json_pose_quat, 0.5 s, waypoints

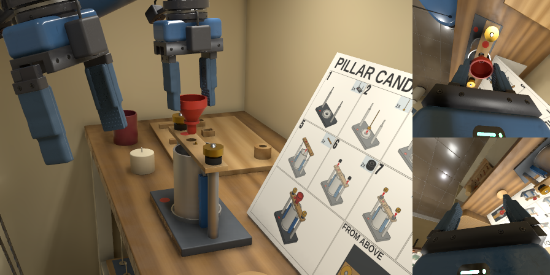R 342 -327 1082, 23 -10 -97, 49 87 3, 94. L 480 -69 1048, 3 -8 -100, 94 34 0, 49. Base. Camera 395 -861 1254, 13 94 -32, 99 -14 0
{"right": {"position": [0.342, -0.327, 1.082], "rotation": [0.123, 0.254, 0.959, -0.017], "gripper": 0.094}, "left": {"position": [0.480, -0.069, 1.048], "rotation": [0.037, 0.575, 0.817, -0.025], "gripper": 0.049}, "base": [0.000, 0.000, 0.000]}

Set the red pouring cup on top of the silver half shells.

{"right": {"position": [0.342, -0.326, 1.082]}, "left": {"position": [0.480, -0.069, 1.027], "gripper": 0.046}}
